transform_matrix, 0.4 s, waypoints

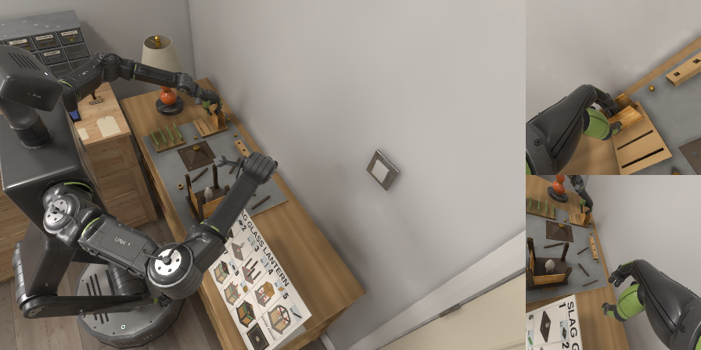R 523 -260 343, 0 1 -100, 65 76 0, 41, tips 15 19 124, 24 75 126, 6 75 125, -10 41 66, -22 39 59. L 641 335 107, 7 1 -100, -100 1 -7, 14, tips 15 -32 125, 24 -61 125, 6 -61 125, -10 -40 66, -22 -39 59. Base. Camera 192 -756 1130, 36 51 -78, 86 -50 8
right matrix: -0.762 0.648 -0.003 0.523 0.647 0.762 0.009 -0.260 0.008 0.005 -1.000 0.343; gripper: 0.041; thumb: 0.015 0.019 0.124; index: 0.024 0.075 0.126; middle: 0.006 0.075 0.125; ring: -0.010 0.041 0.066; little: -0.022 0.039 0.059
left matrix: -0.010 -0.997 0.072 0.641 -1.000 0.011 0.006 0.335 -0.007 -0.072 -0.997 0.107; gripper: 0.014; thumb: 0.015 -0.032 0.125; index: 0.024 -0.061 0.125; middle: 0.006 -0.061 0.125; ring: -0.010 -0.040 0.066; little: -0.022 -0.039 0.059
base: 0.000 0.000 0.000

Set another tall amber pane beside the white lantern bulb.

right matrix: -0.762 0.648 -0.003 0.523 0.648 0.762 0.010 -0.260 0.009 0.006 -1.000 0.343; thumb: 0.014 0.019 0.124; little: -0.021 0.039 0.058
left matrix: -0.010 -0.997 0.072 0.641 -1.000 0.011 0.006 0.335 -0.007 -0.071 -0.997 0.107; gripper: 0.001; thumb: 0.015 -0.041 0.125; index: 0.024 -0.054 0.125; middle: 0.006 -0.055 0.125; little: -0.021 -0.039 0.059
